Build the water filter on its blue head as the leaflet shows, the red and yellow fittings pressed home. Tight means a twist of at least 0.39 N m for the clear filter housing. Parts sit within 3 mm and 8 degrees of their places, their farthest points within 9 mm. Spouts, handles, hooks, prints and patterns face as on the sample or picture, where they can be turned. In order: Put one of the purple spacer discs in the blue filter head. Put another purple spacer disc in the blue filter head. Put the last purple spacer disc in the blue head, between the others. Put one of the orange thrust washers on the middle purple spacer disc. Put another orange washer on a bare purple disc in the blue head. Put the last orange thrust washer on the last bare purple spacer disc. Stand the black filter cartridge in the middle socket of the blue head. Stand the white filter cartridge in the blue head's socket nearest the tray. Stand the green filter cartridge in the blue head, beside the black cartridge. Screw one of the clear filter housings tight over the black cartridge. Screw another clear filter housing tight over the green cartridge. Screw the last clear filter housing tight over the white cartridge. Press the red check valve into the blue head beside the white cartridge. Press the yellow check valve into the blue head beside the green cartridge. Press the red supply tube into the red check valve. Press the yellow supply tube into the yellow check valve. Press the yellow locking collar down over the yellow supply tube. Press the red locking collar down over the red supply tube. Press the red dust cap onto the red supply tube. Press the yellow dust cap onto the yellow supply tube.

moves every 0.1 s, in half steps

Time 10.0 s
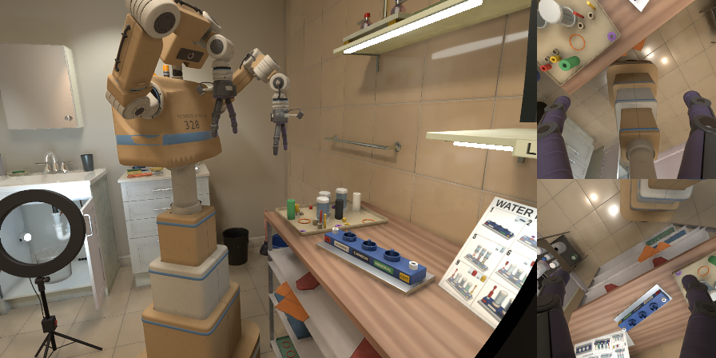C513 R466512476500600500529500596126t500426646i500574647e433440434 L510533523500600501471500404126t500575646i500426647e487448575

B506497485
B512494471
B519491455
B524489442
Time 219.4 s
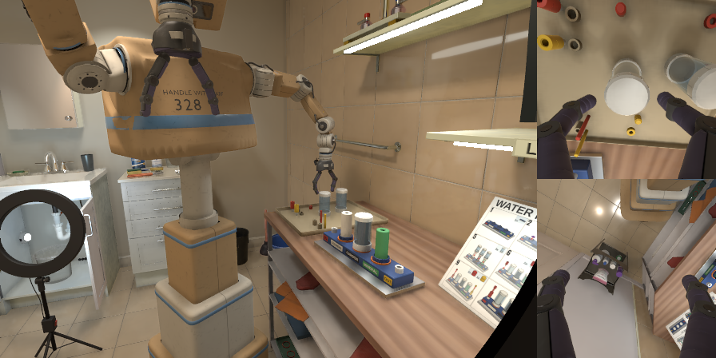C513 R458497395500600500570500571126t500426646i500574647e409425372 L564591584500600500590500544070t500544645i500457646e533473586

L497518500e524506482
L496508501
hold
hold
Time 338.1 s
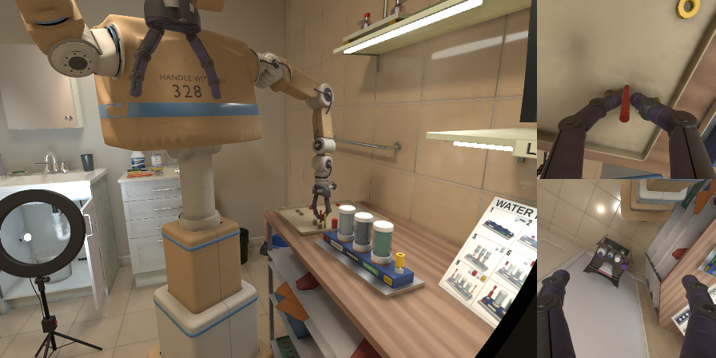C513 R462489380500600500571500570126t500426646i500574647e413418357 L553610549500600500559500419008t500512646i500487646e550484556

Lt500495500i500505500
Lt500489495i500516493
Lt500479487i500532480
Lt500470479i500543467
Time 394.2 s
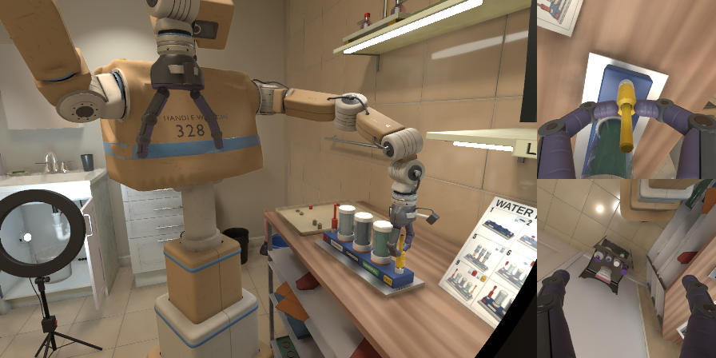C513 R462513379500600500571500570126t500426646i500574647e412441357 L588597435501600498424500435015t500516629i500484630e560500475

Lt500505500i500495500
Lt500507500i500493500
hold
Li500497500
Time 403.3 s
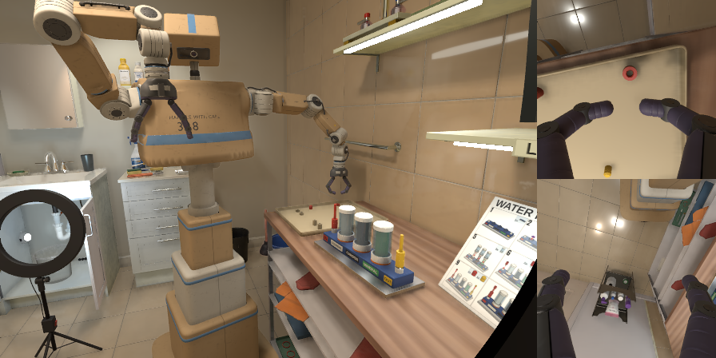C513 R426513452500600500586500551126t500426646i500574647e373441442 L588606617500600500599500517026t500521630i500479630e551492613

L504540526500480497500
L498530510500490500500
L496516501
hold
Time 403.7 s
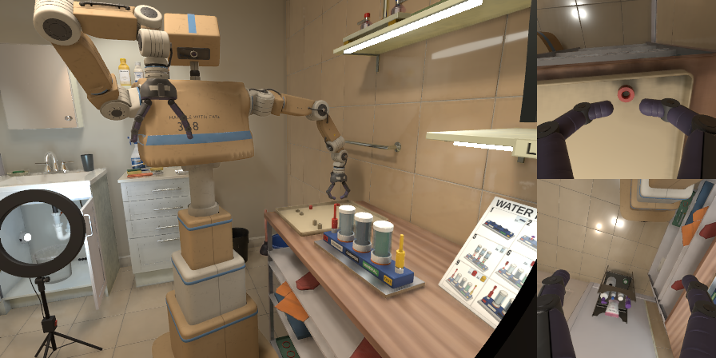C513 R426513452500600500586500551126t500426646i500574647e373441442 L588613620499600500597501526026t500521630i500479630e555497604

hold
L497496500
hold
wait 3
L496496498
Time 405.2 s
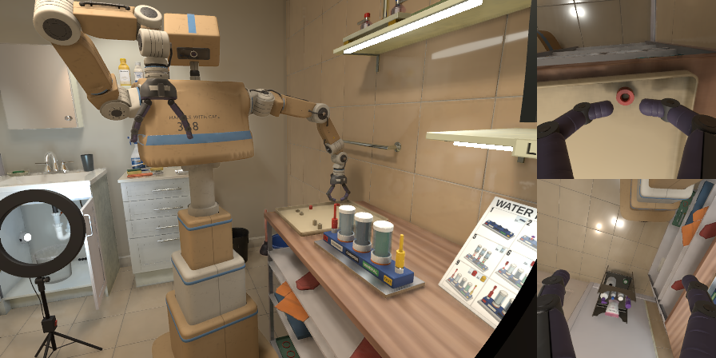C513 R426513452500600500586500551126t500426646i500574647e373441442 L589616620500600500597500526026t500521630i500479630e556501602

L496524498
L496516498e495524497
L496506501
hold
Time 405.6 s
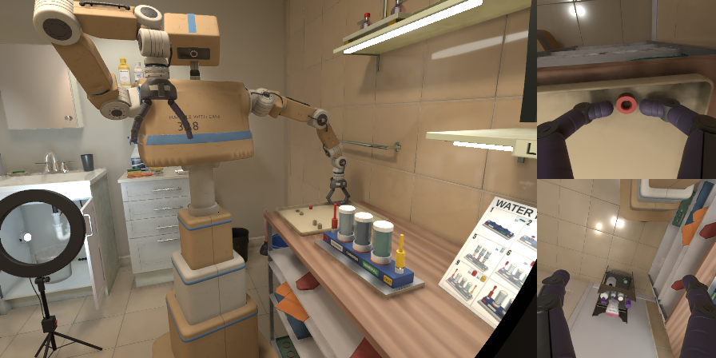C513 R426513452500600500586500551126t500426646i500574647e373441442 L588621620500600500597500526026t500521630i500479630e555506600

hold
Lt500494500i500504500
hold
Li500505500
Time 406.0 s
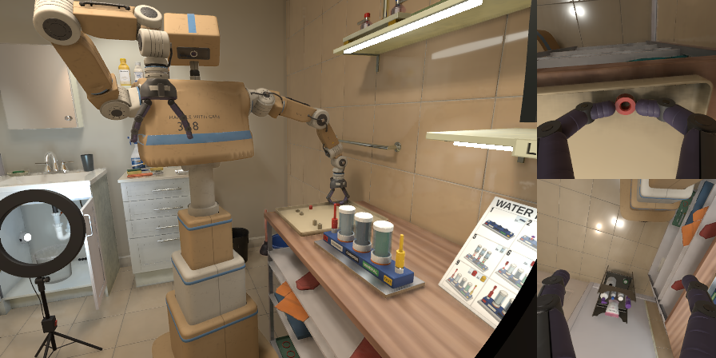C513 R426513452500600500586500551126t500426646i500574647e373441442 L589621620500600500597500526018t500517630i500481630e555506600

Lt500497500i500505500
Lt500502500i500501500
Lt500500498i500503498
Lt500498497i500506496
Lt500496497i500507496
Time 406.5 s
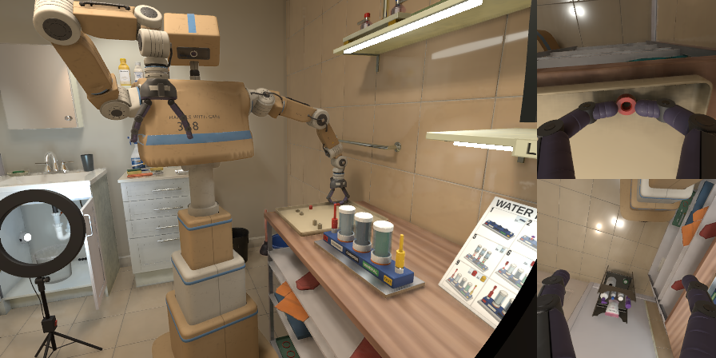C513 R426513452500600500586500551126t500426646i500574647e373441442 L589621620500600500597500526016t500517629i500484629e555506600

Lt500495498
L497492500i500506498
L497486500
L498474501i500507498
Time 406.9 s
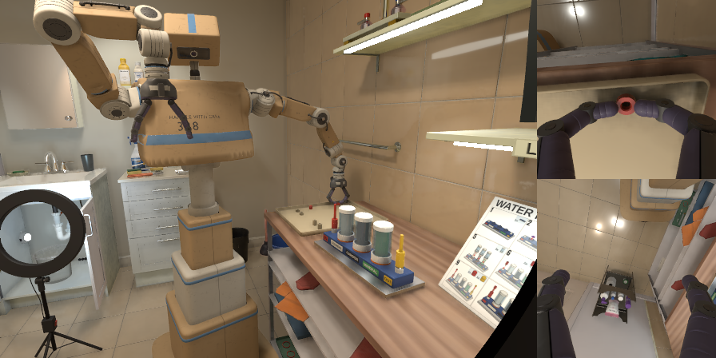C513 R426513452500600500586500551126t500426646i500574647e373441442 L589619620500600499597500526015t500516629i500484630e555505601

L497466500
L496464501
L496470501
L497482500
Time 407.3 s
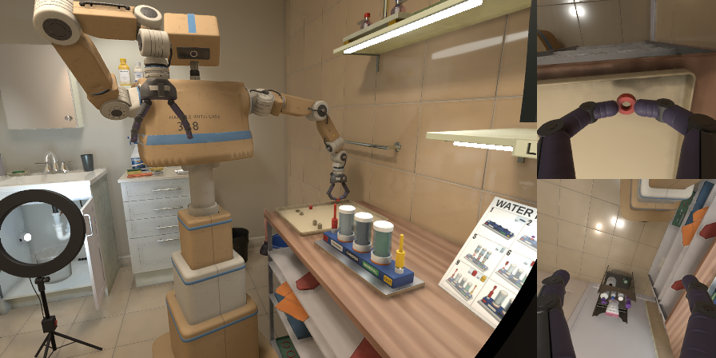C513 R426513452500600500586500551126t500426646i500574647e373441442 L589614620501600500597500526015t500516629i500484630e555498605

hold
L497496500
Lt500495498i500508496
L496494498
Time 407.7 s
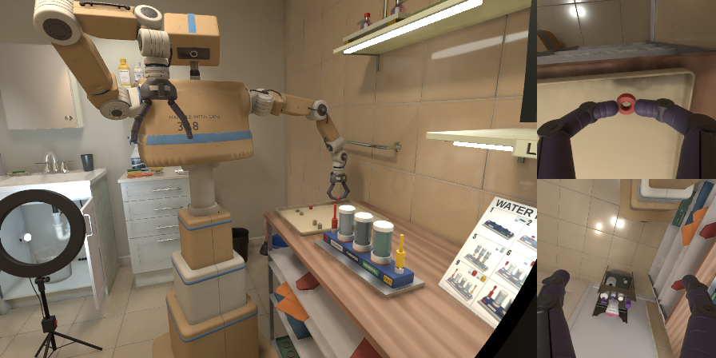C513 R426513452500600500586500551126t500426646i500574647e373441442 L588613620500600500597500526015t500516630i500484630e555497605

L495492488
L490486474
L485480449
L479472428
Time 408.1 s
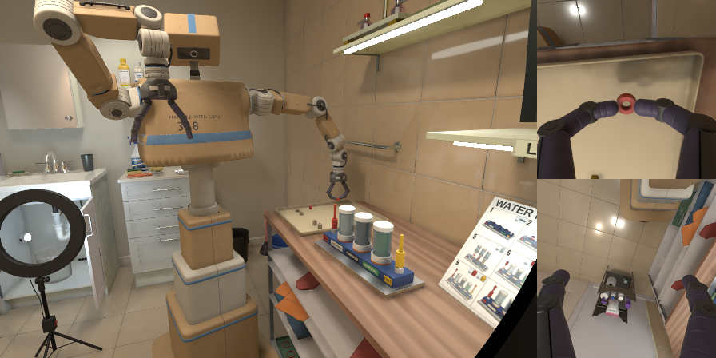C513 R426513452500600500586500551126t500426646i500574647e373441442 L587611613501600499597499526015t500516630i500484630e554494607

L473464409
L471460400498498501500
L471460400
L470462399
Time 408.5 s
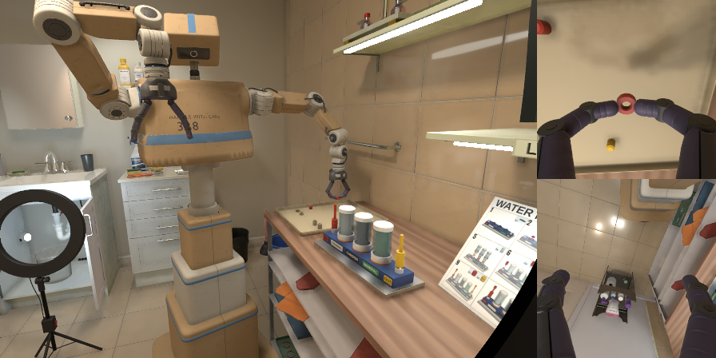C513 R426513452500600500586500551126t500426646i500574647e373441442 L581604593501600499596500527015t500516630i500484630e551490612

L470462399
L470462396
L471462398
L470462396498498501500
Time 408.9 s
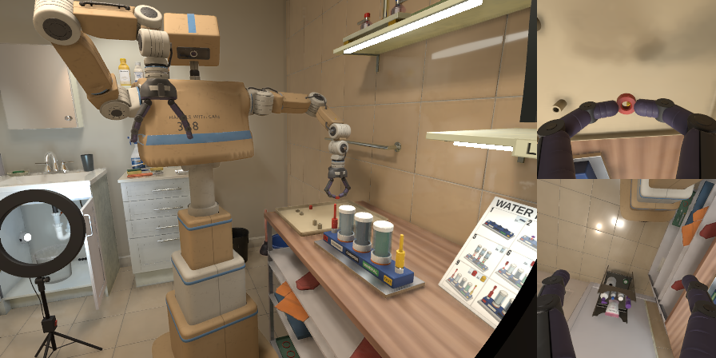C513 R426513452500600500586500551126t500426646i500574647e373441442 L576596571501600499596500527015t500516630i500484630e554490608

L470462399
L470462396
L470462396500500503500
L470462396
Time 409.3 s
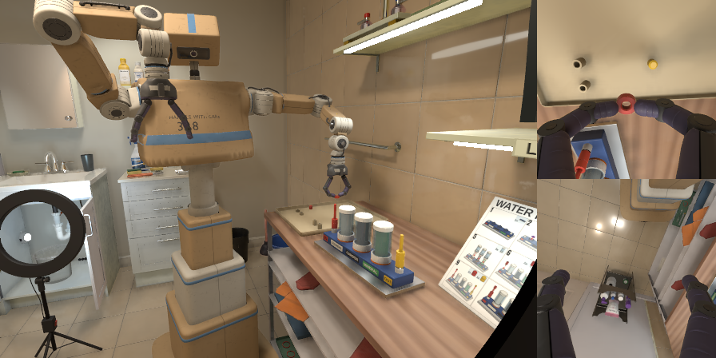C513 R426513452500600500586500551126t500426646i500574647e373441442 L570589550500600498596501528015t500516630i500484630e559492598

L470462399498498501500
L471462398
L470464399
L470466399
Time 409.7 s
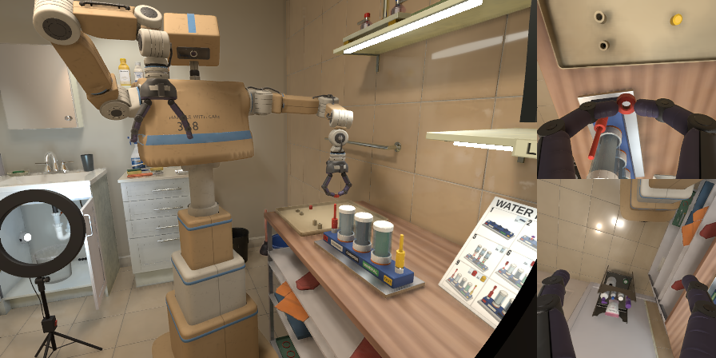C513 R426513452500600500586500551126t500426646i500574647e373441442 L565582529499600498596501529015t500516630i500484630e563493582

L470468399498500501500e509484399
L471470400e502468402
L474474413e496462410
L479484433e491470426
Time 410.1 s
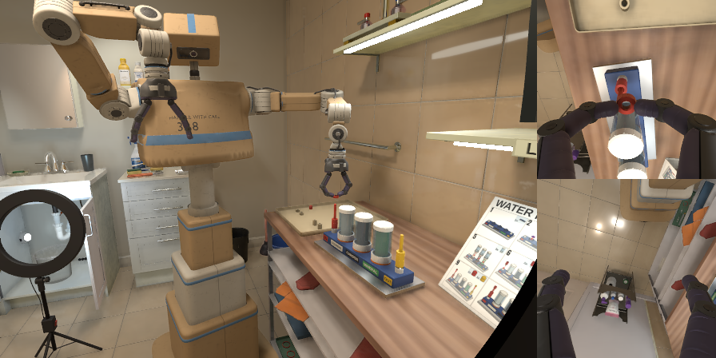C513 R426513452500600500586500551126t500426646i500574647e373441442 L560577510499600497596502529015t500516630i500484630e564488563

L486496459e493482450
L491508481e496494471
L496508495
hold
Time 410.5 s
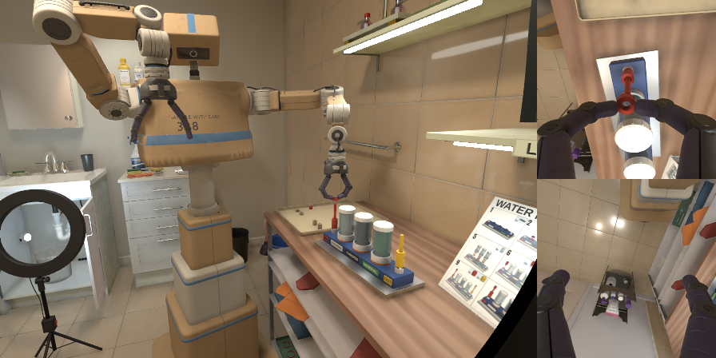C513 R426513452500600500586500551126t500426646i500574647e373441442 L559578506499600497596502529015t500516630i500484630e563486556

L498498501
hold
L497498500500498500500
L497502500503498500500
L498508501504500502500
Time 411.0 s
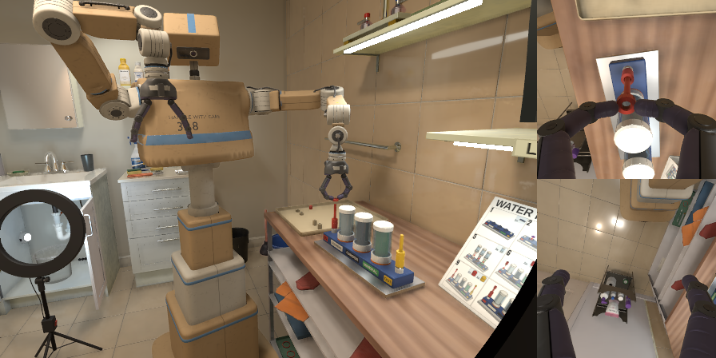C513 R426513452500600500586500551126t500426646i500574647e373441442 L559579506499600498595502530015t500516630i500484630e563486555

L497512503
L497514503
L496514501
L498512501
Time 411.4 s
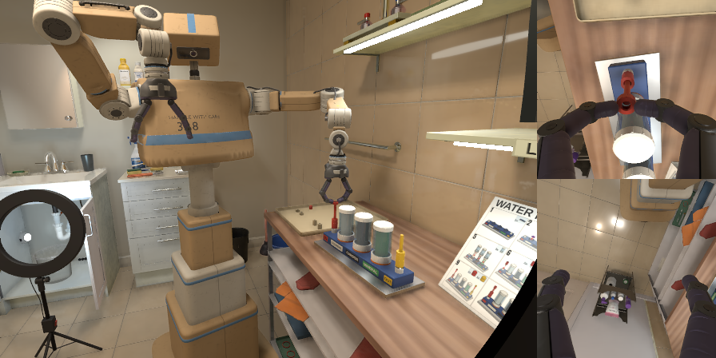C513 R426513452500600500586500551126t500426646i500574647e373441442 L559582506498600499596502529015t500516630i500484630e562488554

L498516501
L498522501
L496528501
L497532500
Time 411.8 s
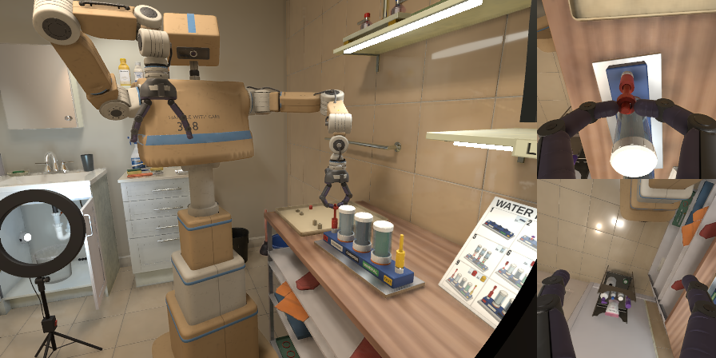C513 R426513452500600500586500551126t500426646i500574647e373441442 L559587506498600499596502529015t500516630i500484630e562491553

L497536500
L498534501
L497526503
L497518503
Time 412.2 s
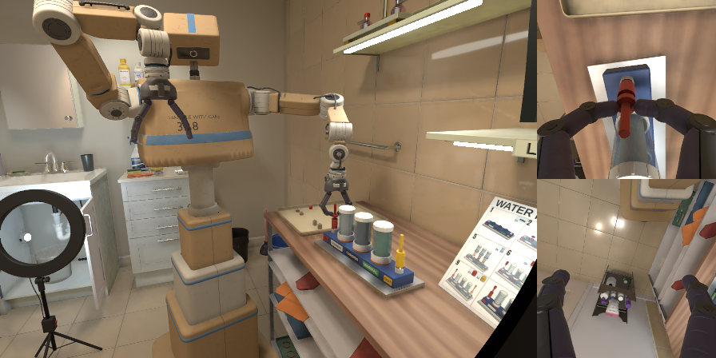C513 R426513452500600500586500551126t500426646i500574647e373441442 L559595506498600499596502529015t500516630i500484630e561495552

hold
hold
hold
L497498500
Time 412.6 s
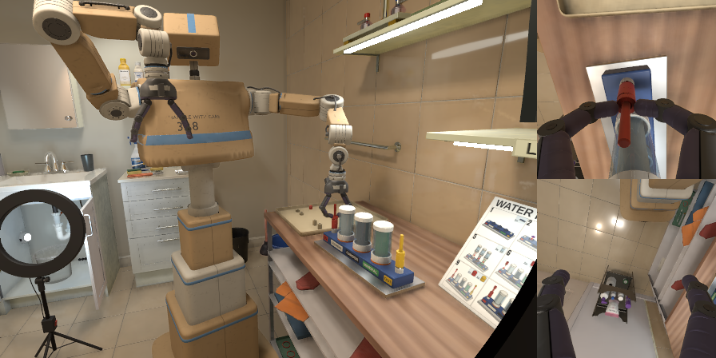C513 R426513452500600500586500551126t500426646i500574647e373441442 L559596506498600499596502529015t500516630i500484630e561496551

Lt500493497i500511494
Lt500488494i500520488
Lt500482489i500528480
Li500528479
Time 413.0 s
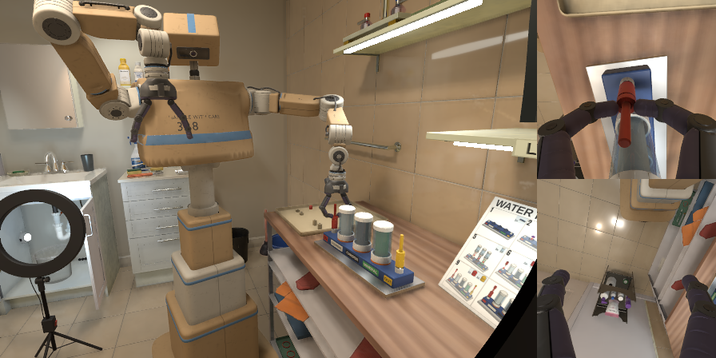C513 R426513452500600500586500551126t500426646i500574647e373441442 L559596506498600499596502529015t500516630i500484630e561496551

Lt500481488
L497500503
hold
L497504503
L497508503
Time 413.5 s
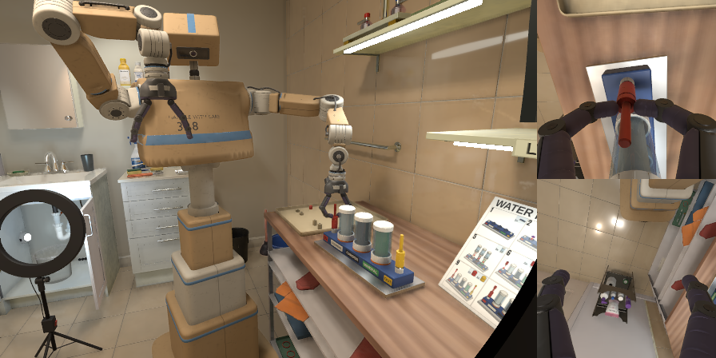C513 R426513452500600500586500551126t500426646i500574647e373441442 L559596506498600499596502529015t500515630i500484630e561496551

L495514504
L495520504
L495524504
L494526505i500528481
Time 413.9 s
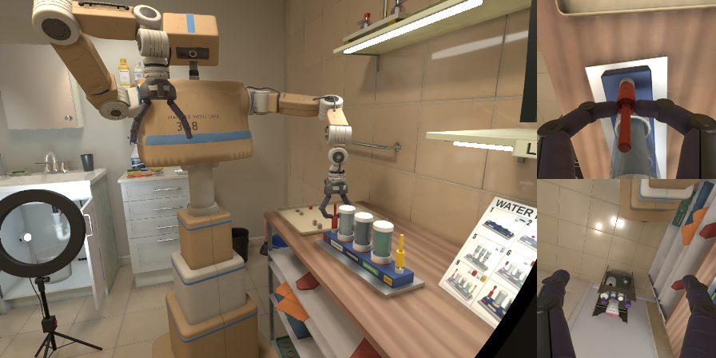C513 R426513452500600500586500551126t500426646i500574647e373441442 L559597506498600499596502529015t500516628i500484629e561496551

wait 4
L494524505
L494526505
hold
Li500528484
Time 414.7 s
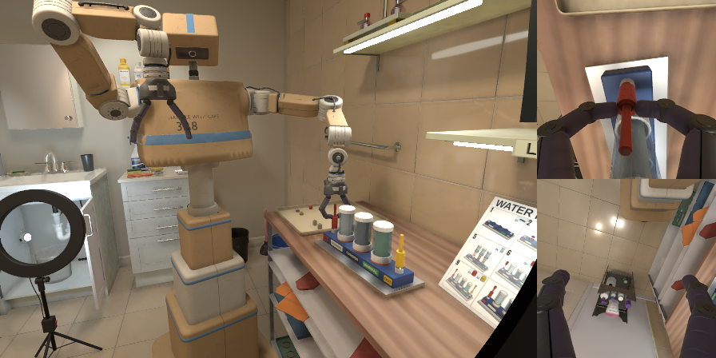C513 R426513452500600500586500551126t500426646i500574647e373441442 L559597506499600498596502530016t500517628i500484627e561497551

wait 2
L495518504
L495510504
L497504503
L497498503
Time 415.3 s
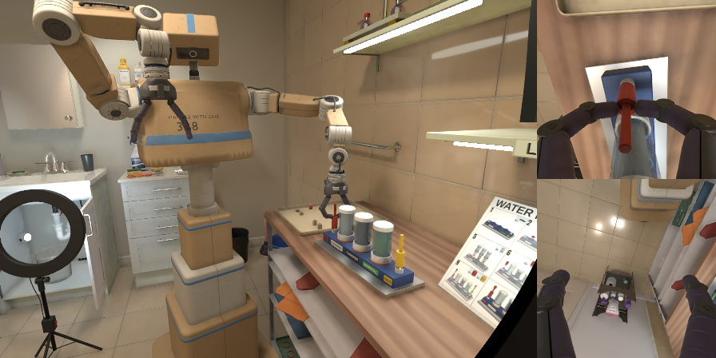C513 R426513452500600500586500551126t500426646i500574647e373441442 L559597506498600499596502529015t500516629i500484629e561496551

L497498503
hold
Lt500481487i500528480
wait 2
L496500501
L497498503
L498496501
L498494501
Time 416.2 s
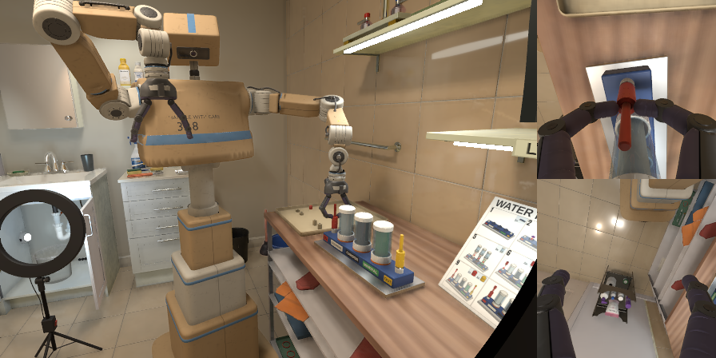C513 R426513452500600500586500551126t500426646i500574647e373441442 L559596506498600499596502529014t500515630i500484630e561496551

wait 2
L496494501t500490494i500516491
Lt500501500i500501500
Lt500502500i500498500
Lt500505500i500496500
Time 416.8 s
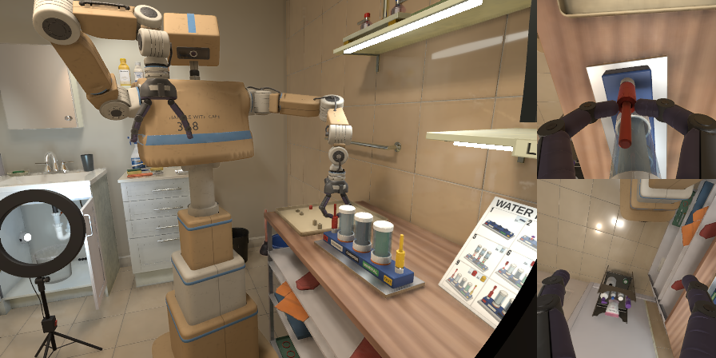C513 R426513452500600500586500551126t500426646i500574647e373441442 L559596506498600499596502529016t500517630i500484630e561496552

Lt500508501i500492500
L498498501t500507500i500494500
Lt500504499
Lt500501499
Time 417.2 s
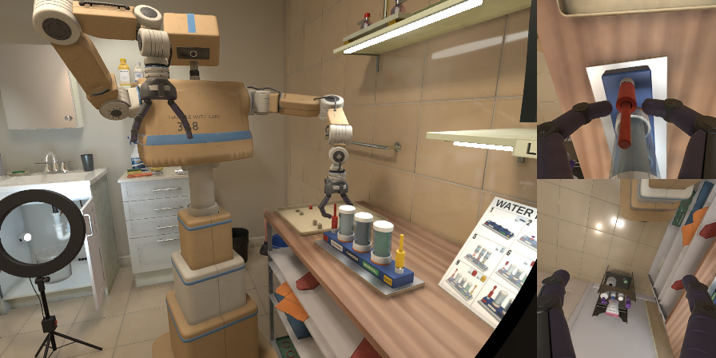C513 R426513452500600500586500551126t500426646i500574647e373441442 L559596506498600499596502529030t500524630i500477630e561496552

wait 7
L497498503
hold
hold
hold
L496490511t500498500i500502500
L496484525t500494498i500507497
L495486555t500497499i500503499e511486546
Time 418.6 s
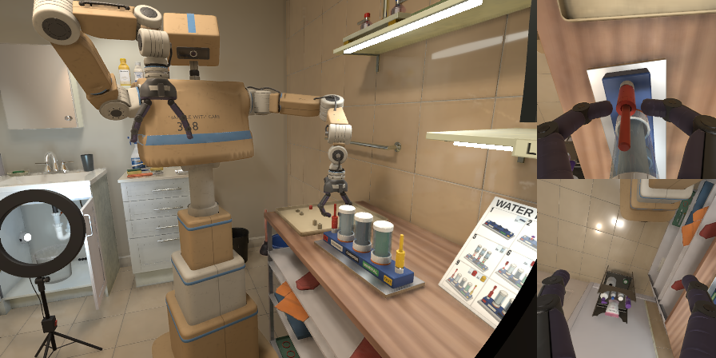C513 R426513452500600500586500551126t500426646i500574647e373441442 L559595508498600499596502529026t500522630i500479630e562495554

L492492582t500495498i500507497e513488569
L489500600t500501501i500498502e510492584
L489506608502500499500
L489510611
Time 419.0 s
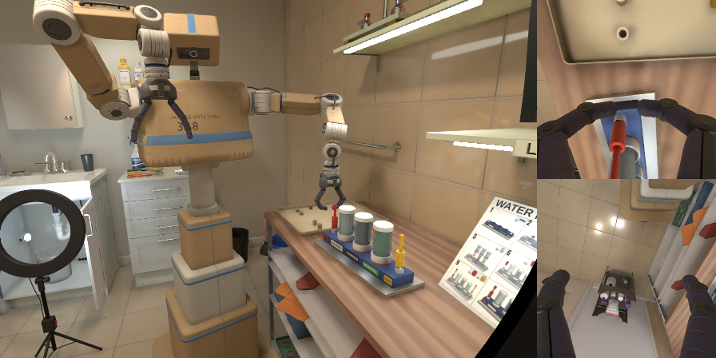C513 R426513452500600500586500551126t500426646i500574647e373441442 L557595527499600499596502529022t500520629i500481630e564493571

L488510614
L489512611
L488514614
L487514613
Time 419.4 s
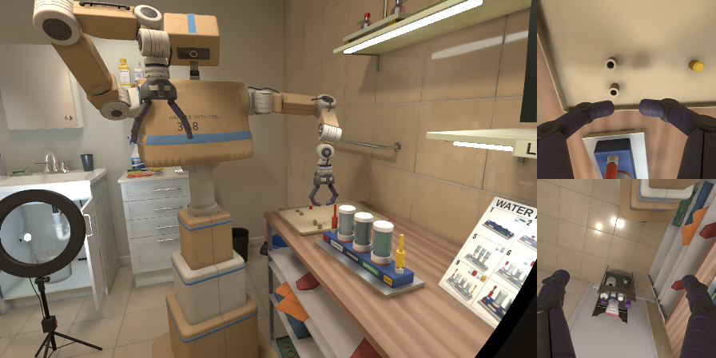C513 R426513452500600500586500551126t500426646i500574647e373441442 L555598550499600499596501529024t500521630i500480631e561494592

L487514610502502499500
L487514613
L489516611
L490516610
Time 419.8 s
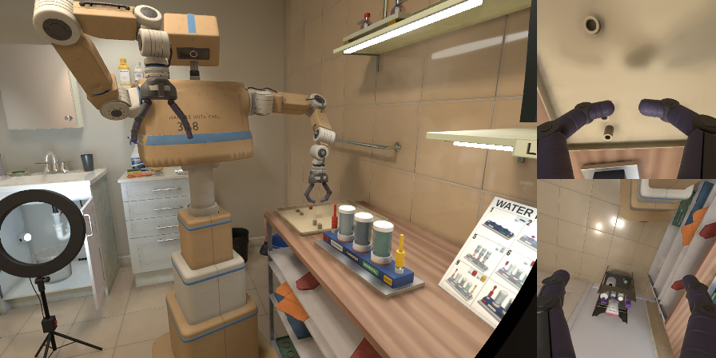C513 R426513452500600500586500551126t500426646i500574647e373441442 L553602572499600500596501528024t500521630i500480631e553491610

L490518613
L488518614499500498500e465470542
L489520608e480468523
L489520600e495474504
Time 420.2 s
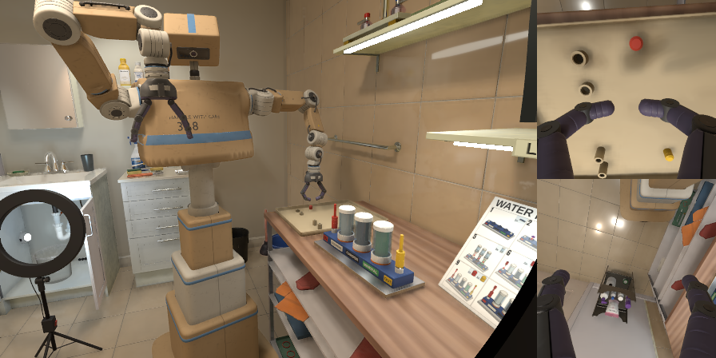C513 R426513452500600500586500551126t500426646i500574647e373441442 L551606595499600500596501528024t500521630i500480631e546486619

L492522584e508488491
L495522555e517504480
L497522527500502497500
L497512508
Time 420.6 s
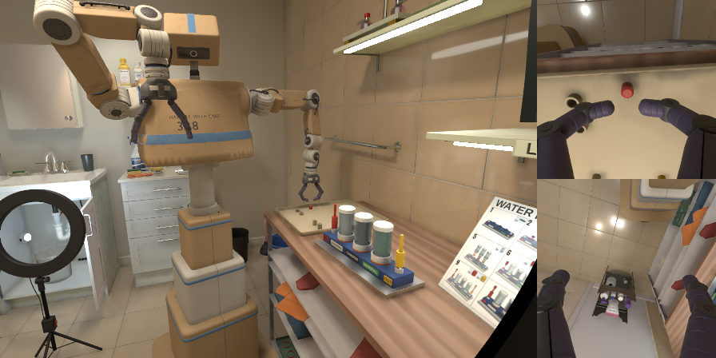C513 R426513452500600500586500551126t500426646i500574647e373441442 L551611608500600500596500528024t500521630i500480631e548485616

L497502503502500499500
L497498500
hold
hold
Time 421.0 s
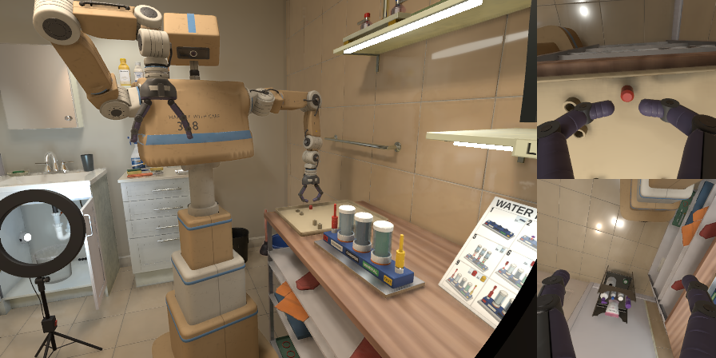C513 R426513452500600500586500551126t500426646i500574647e373441442 L551612608500600500596500528024t500521630i500480631e548486616

L499506498
L500516497
L499524498
L497526500498500501500
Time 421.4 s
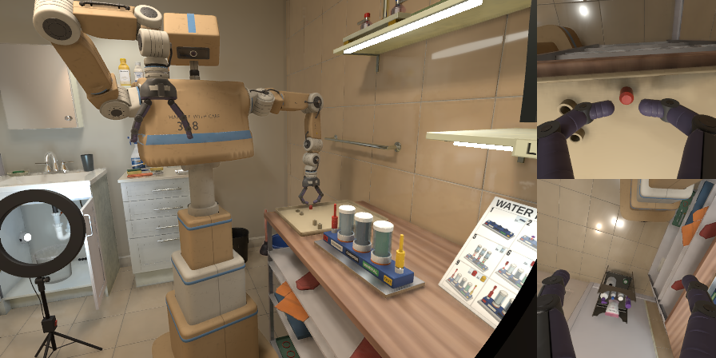C513 R426513452500600500586500551126t500426646i500574647e373441442 L551616608500600500596500528024t500521630i500480631e551489613

L497522500
L497516500
L497508500
hold
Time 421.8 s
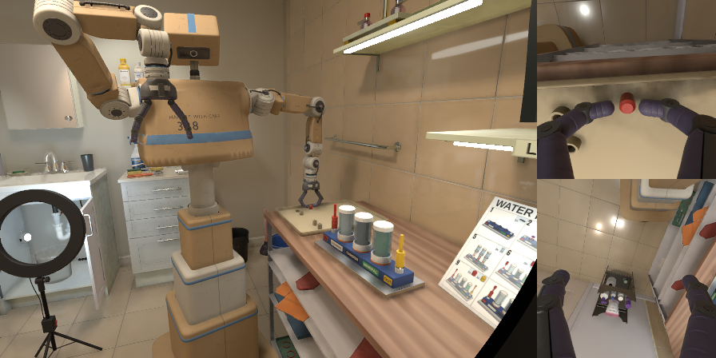C513 R426513452500600500586500551126t500426646i500574647e373441442 L551620607499600500596501528024t500521630i500480631e553493610

hold
Lt500495500i500505500
hold
Li500505500
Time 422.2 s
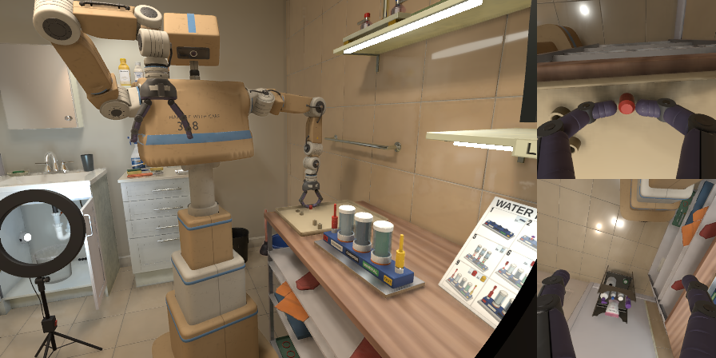C513 R426513452500600500586500551126t500426646i500574647e373441442 L551620607500600500596501528017t500517630i500483631e553493609

Lt500497501i500505500
Li500505500
Lt500501500i500502499
Lt500499497i500506496
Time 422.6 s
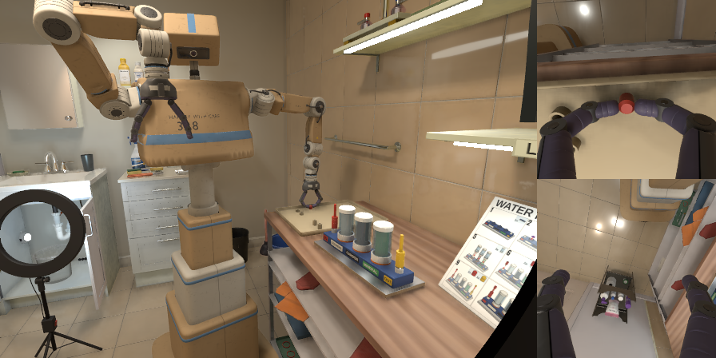C513 R426513452500600500586500551126t500426646i500574647e373441442 L551620607500600500596501528014t500516630i500485631e553493610

Lt500496496i500509494
hold
L496490501t500494497i500509496
L496482501t500494498
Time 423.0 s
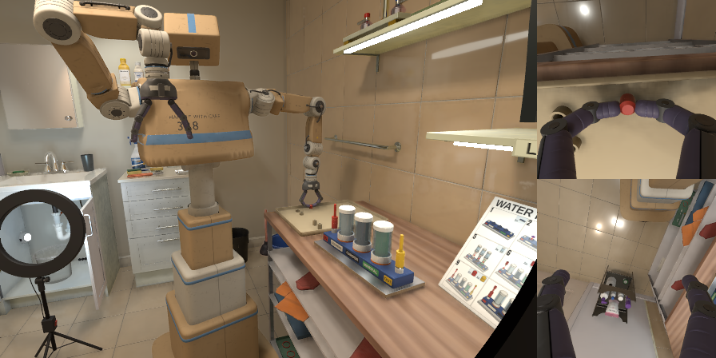C513 R426513452500600500586500551126t500426646i500574647e373441442 L551619607500600500596501528012t500516629i500487629e552493610

Re504500502 L498470501i500508497e495476510
L498464501
L497468503i500509496
L499478498
